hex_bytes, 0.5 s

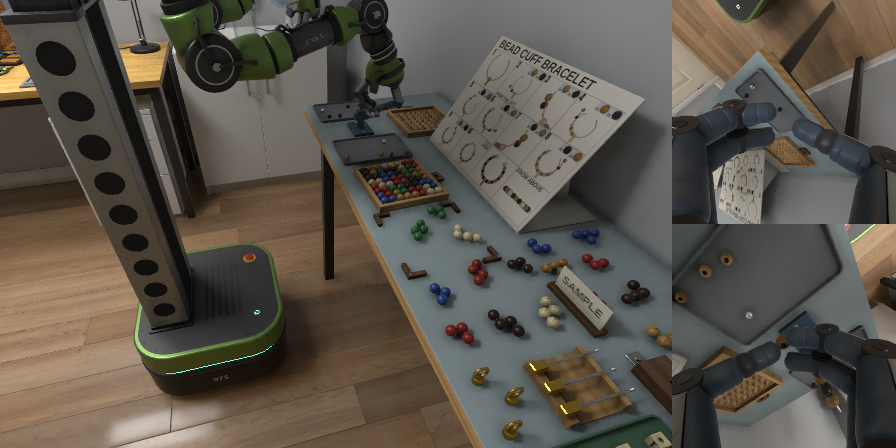R 101 404 959, -13 95 28, -94 -21 27, 3, tips 0 -11 129, 12 10 131, -12 7 130. L -73 346 1360, 13 87 -48, 52 35 77, 13, tips 0 15 130, 12 -15 131, -12 -14 131. Base. Camera 1308, 0 63 77, 100 0 0

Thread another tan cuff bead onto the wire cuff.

4CA9B46095954EA7D1FD9800800800800800800800800800800800800800800800E73800800800800800800800800800800800800
